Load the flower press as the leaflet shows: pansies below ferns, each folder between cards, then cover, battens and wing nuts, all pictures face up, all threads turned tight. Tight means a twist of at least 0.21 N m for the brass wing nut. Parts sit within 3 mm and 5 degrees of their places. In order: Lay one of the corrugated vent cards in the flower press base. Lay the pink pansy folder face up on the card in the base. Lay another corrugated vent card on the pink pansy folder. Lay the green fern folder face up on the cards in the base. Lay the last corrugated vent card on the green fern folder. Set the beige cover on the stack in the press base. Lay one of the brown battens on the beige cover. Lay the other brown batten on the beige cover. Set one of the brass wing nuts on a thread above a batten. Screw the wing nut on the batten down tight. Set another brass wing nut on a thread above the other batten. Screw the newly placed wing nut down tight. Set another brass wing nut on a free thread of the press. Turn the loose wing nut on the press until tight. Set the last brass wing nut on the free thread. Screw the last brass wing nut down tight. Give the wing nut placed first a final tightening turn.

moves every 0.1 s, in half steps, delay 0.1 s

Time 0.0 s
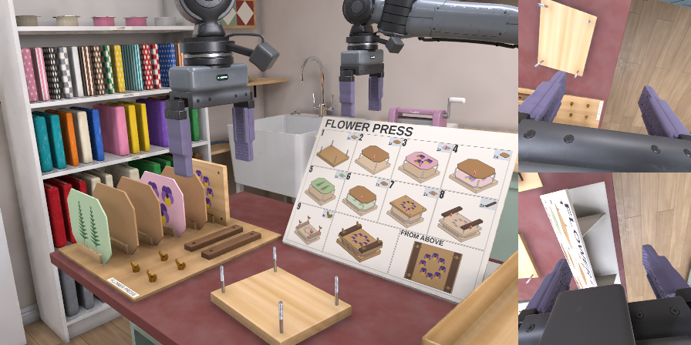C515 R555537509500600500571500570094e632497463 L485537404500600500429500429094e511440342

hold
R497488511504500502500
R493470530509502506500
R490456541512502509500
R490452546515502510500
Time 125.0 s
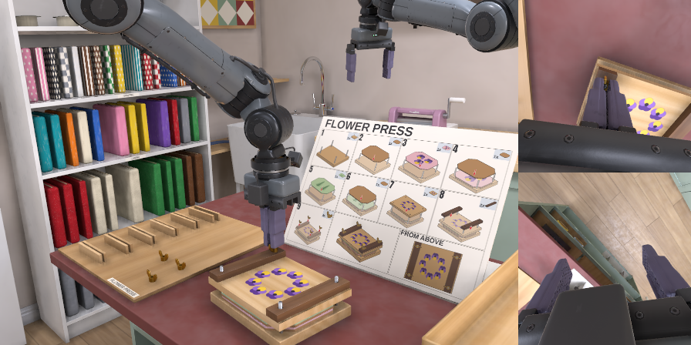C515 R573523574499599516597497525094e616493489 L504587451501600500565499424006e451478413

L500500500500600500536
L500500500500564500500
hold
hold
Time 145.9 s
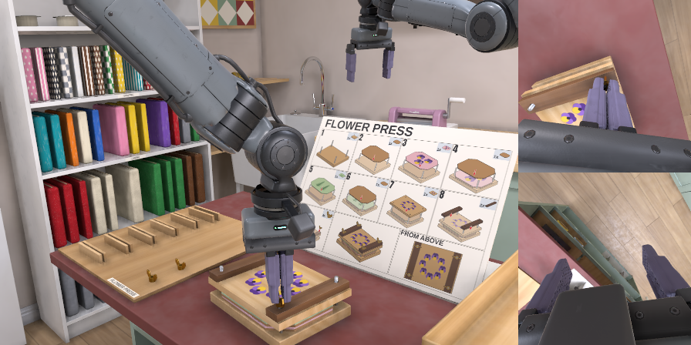C515 R573523574499599516597497525094e616494489 L505587403500600500400500497006e454469363

L500500500500610500500
L500500500500610500500
L500500500500610500500
L500500500500610502500
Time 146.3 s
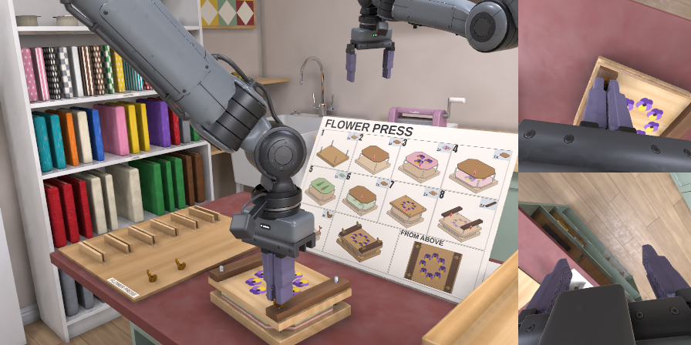C515 R573523574499599516597497525094e616494489 L505587403500600500439500580006e452468368

L500500500500608502500
L500500500500608500500
L500500500500610500500
L500500500500610500500
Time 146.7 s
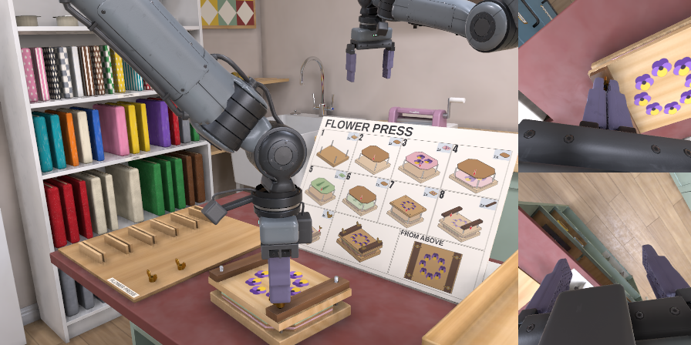C515 R573523574499599516597497525094e616494489 L505587403500600500508500600006e451468369

L500500500500608500500
L500500500500608500500
L500500500500610502500
L500500500500610502500
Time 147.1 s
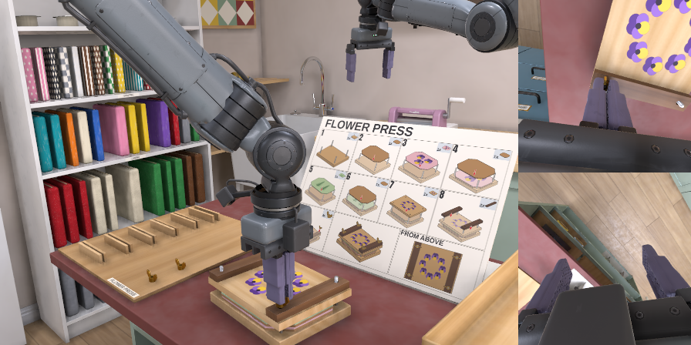C515 R573523574499599516597497525094e616494489 L505587403500600500585500552006e450468372

L500500500500610500500
L500500500500610500500
L500500500500610500500
L500500500500608500500
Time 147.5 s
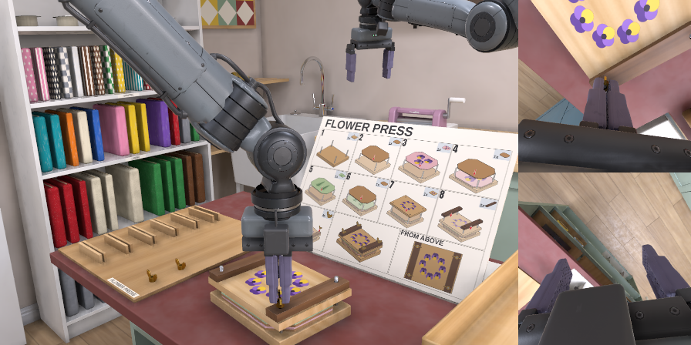C515 R573523574499599516597497525094e616494489 L505587403500600501596500471006e449467374

L500500500500600500536
L500500500500564500500
hold
hold
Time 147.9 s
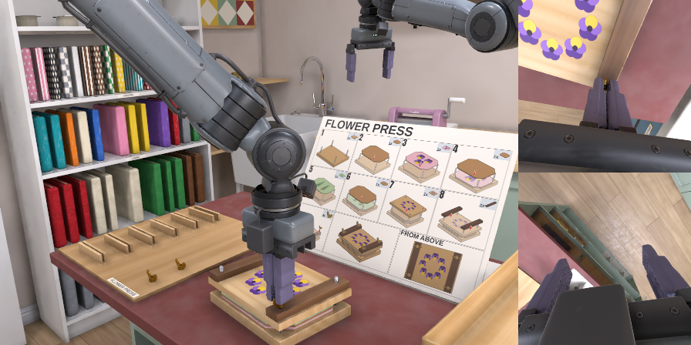C515 R573523574499599516597497525094e616494489 L505587403500600501571500430011e449467375

hold
hold
L500500500500492500500
L500500500500454500500
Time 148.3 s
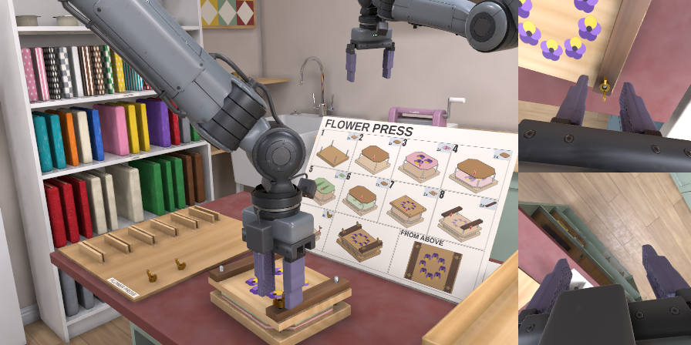C515 R573523574499599516597497525094e616494489 L505587403500600501572500431042e449467375

L500500500500412500500
L500500500500394500500
L500500500500392500500
L500500500500392500500
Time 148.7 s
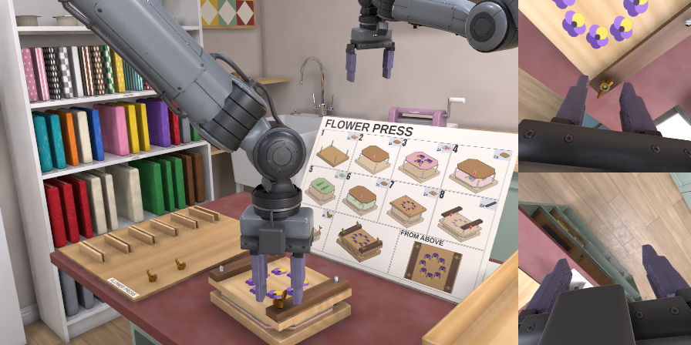C515 R573523574499599516597497525094e616494489 L505587403500600500599500489042e449467374

L500500500500392500500
L500500500500390500500
L500500500500390498500
L500500500500392500500
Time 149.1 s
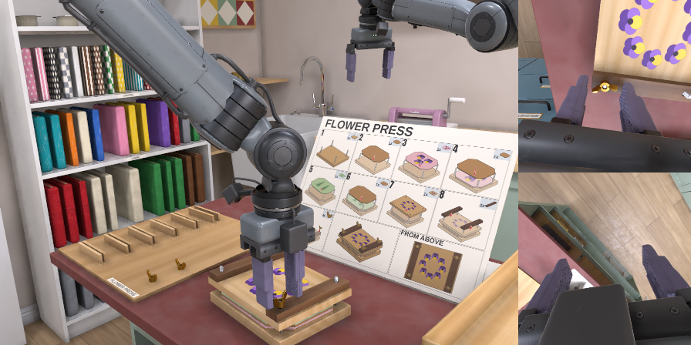C515 R573523574499599516597497525094e616494489 L505587403500600500575500566042e450468372

L500500500500390500500
L502500500500390500500
L500500500500392500500
L500500500500392500500
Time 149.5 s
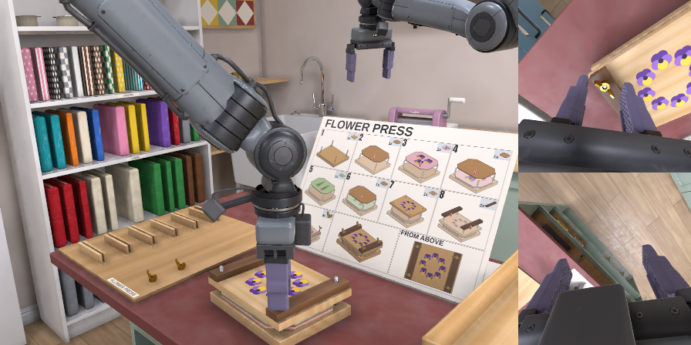C515 R573523574499599516597497525094e616494489 L505587403500600500501500600042e451468370

L500500500500390500500
L500500500502390500500
L500500500502392500500
L500500500500392498500
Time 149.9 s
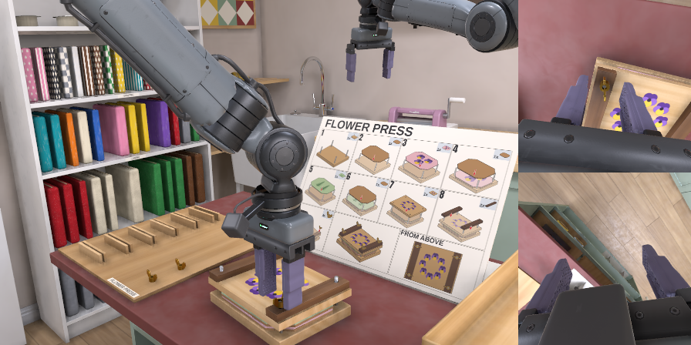C515 R573523574499599516597497525094e616494489 L505587403500600501426499568042e452468367

L500500502500392498500
L500500500500390500500
L500500500500390500500
L500500500500392500500
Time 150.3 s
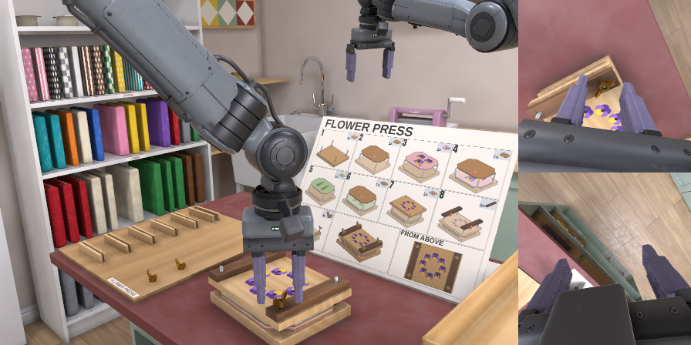C515 R573523574499599516597497525094e616494489 L505587403500600500400500491042e454469364

L500500500500392500500
L500500500500390500500
L500500500500390498500e513502480
L500500500500392498500
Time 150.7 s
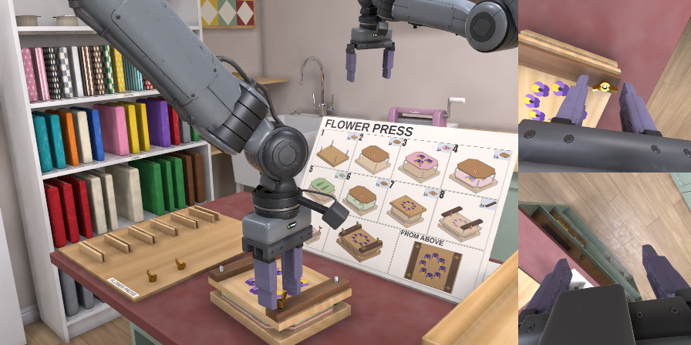C515 R573523574499599516597497525094e616494489 L505587403500600500440500420042e457470359

L498500500500392500466
L500500500500392500500
L500500500500398500500
L500500500500436500500
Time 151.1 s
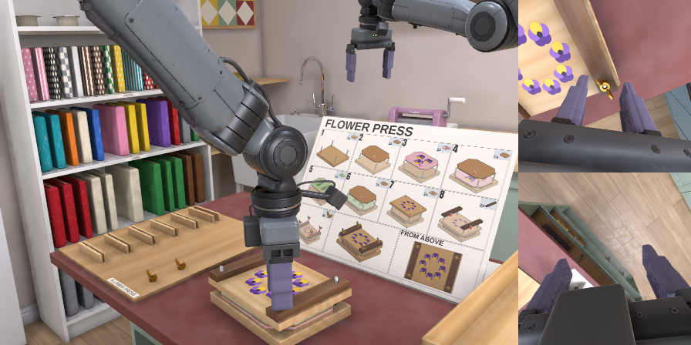C515 R573523574499599516597497525094e616493489 L505587403500600500527500404035e464472350

hold
hold
hold
hold
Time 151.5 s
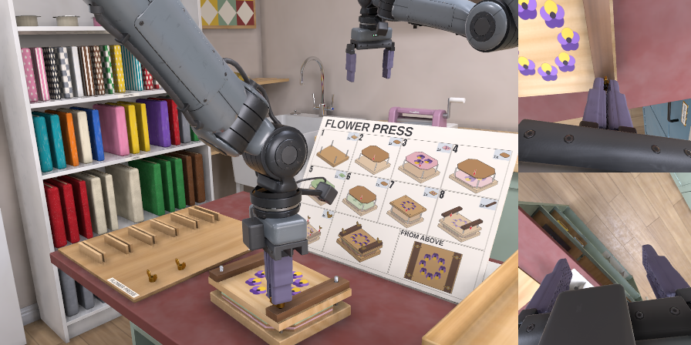C515 R573523574499599516597497525094e616493489 L505587403500600500536500407006e466472349

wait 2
L500500500500546500500
L500500500500592502500
L500500500500608502497
L500500500500610500500
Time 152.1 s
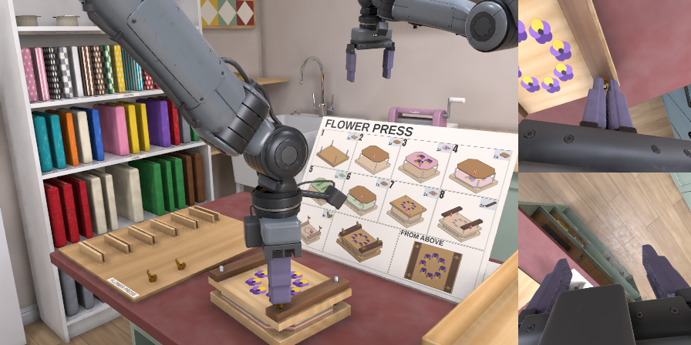C515 R573523574499599516597497525094e616493489 L505587403499600500492500400006e461471354

L500500500500610500500
L500500500500608500500
L500500500498608500500
L500500500498610500506
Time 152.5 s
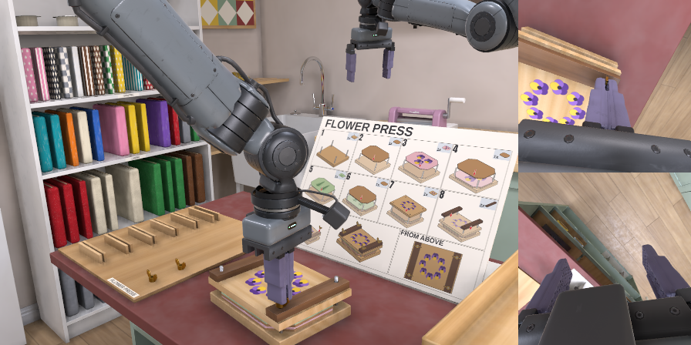C515 R573523574499599516597497525094e616493489 L505587403500600501427500431002e457470359

L500500500500610500500
L500500500500610500500
L500500500500610500500
L500500500500610500497
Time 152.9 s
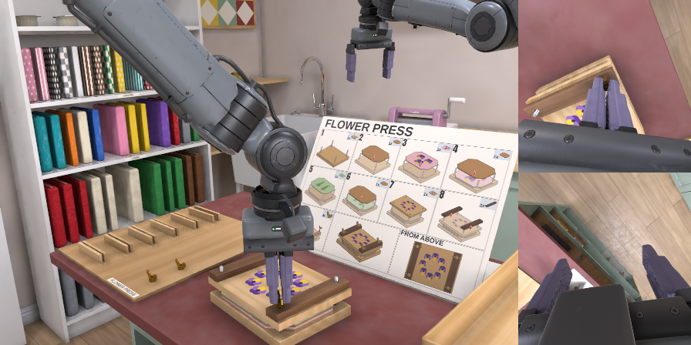C515 R573523574499599516597497525094e616493489 L505587403500600501400500508007e454469364

L500500500500610502500
L500500500500608502500
L500498500498608502500
L500500500498610500500
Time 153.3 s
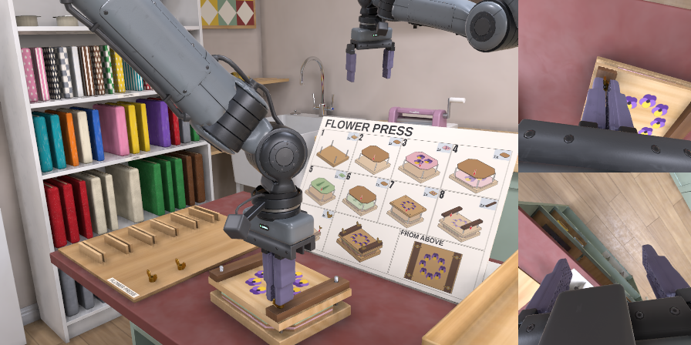C515 R573523574499599516597497525094e616493489 L505587403500600501448499585002e452468368

L498500500500610500506
L498500500500608500500
L498500500500608500500
L498500500500610502500
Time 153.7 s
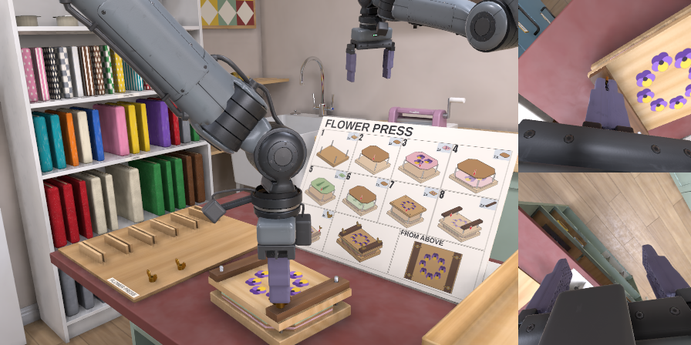C515 R573523574499599516597497525094e616493489 L505587403500600500518500598002e451468370

L498500500500610502500
L502500500500608500500
L502500500500610500497
L500500500500610500500
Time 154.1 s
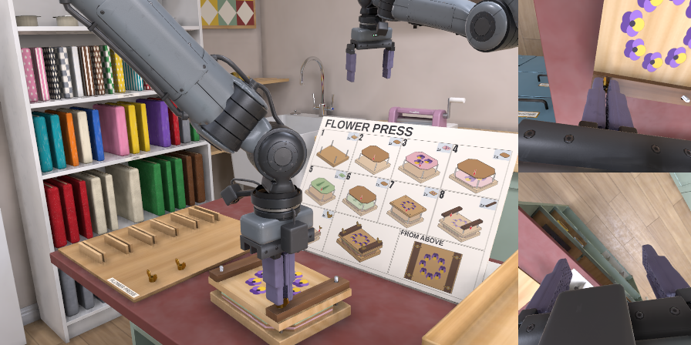C515 R573523574499599516597497525094e616493489 L505587403499600500585500552007e450468372

L500498498500610500500
L500498498500610500500
L500500500500608500506
L500500500498600500540
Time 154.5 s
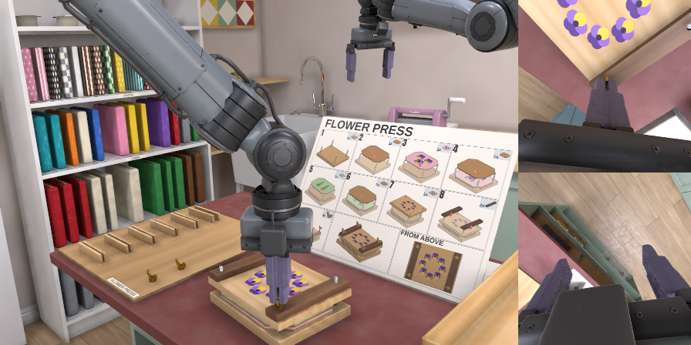C515 R573523574499599516597497525094e616493489 L505587403500600501592500461002e449467375

L500500500498562500500
L500500500500522500500
hold
hold
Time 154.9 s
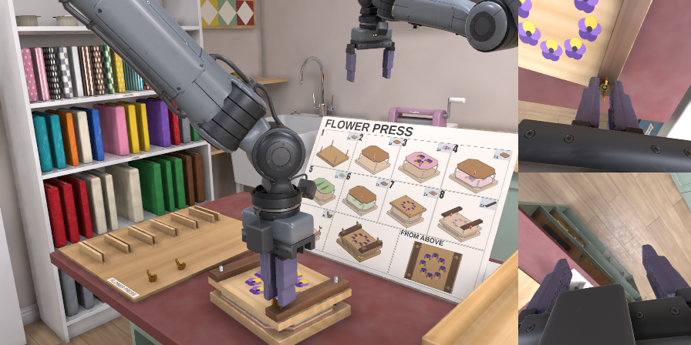C515 R573523574499599516597497525094e616493489 L505587403500600500571500430023e449467375

hold
L500500500500492500500
L500500500500454500500
L500500500500412500500
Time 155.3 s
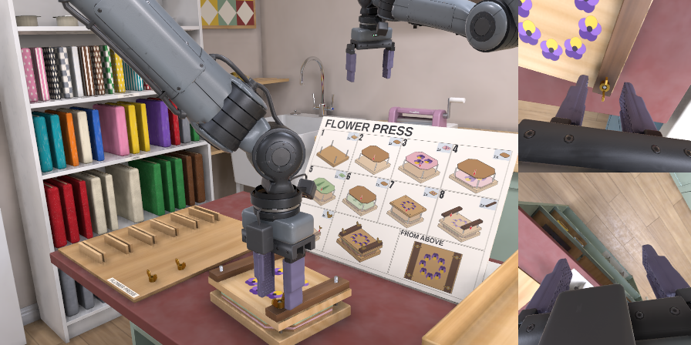C515 R573523574499599516597497525094e616493489 L505587403500600500576500435042e449467375

L500500500500394500500
L500500500500392500500
L500500500500392500500
L500500500500390500500
